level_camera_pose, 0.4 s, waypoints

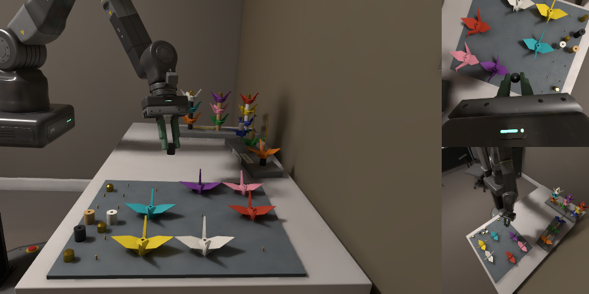R -109 243 750, 21 91 -37, -87 0 -50, 20. Base. Camera 381, 2 31 95, 100 -7 0
R473561437521591463413500450020 B500500500

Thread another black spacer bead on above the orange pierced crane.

R493553452529591469428500431000
